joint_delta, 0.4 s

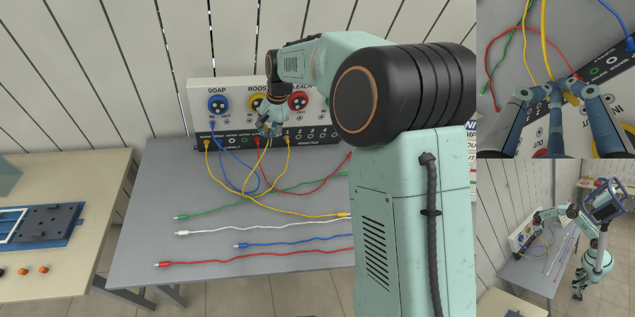R joints -4 30 78 -1 59 -16, 583 38 180, 9 0 -100, 94 34 8, 0, tips 0 -6 147, 12 4 148, -5 3 147. Torso joints 278. Base. Head -6 49. Camera 50 201 676, 66 -7 -75, -10 -99 0

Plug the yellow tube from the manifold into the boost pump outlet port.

R502536462497497505505t500513492i481492489m518489487 B500500500
